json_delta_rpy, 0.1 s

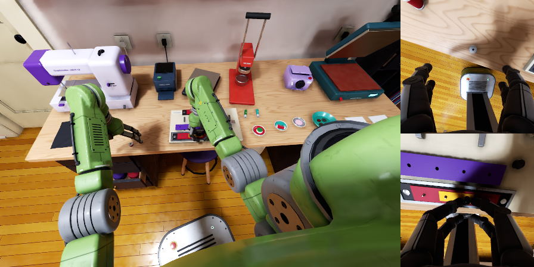R 479 -181 41, -14 3 -99, -20 -98 0, 12, tips 19 -14 147, 18 14 147, -18 14 147, -18 -15 147. L 535 146 95, 0 0 -100, 0 -100 0, 126, tips 18 74 147, 18 -74 147, -18 -74 147, -18 74 147. Camera 99 -26 686, 51 -21 -84, -37 -93 0

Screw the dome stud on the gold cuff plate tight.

{"right": {"position": {"x": 0.6, "y": 1.7, "z": 0.2}, "rotation": {"roll": 0.0, "pitch": 0.0, "yaw": -5.7}, "grip": 0.00, "thumb": {"thumb_x": -0.1, "thumb_y": 1.9, "thumb_z": -1.0}, "index": {"index_x": 0.0, "index_y": -2.8, "index_z": -1.7}, "middle": {"middle_x": 0.0, "middle_y": -2.7, "middle_z": -1.9}, "ring": {"ring_x": 0.0, "ring_y": 2.9, "ring_z": -1.6}}}
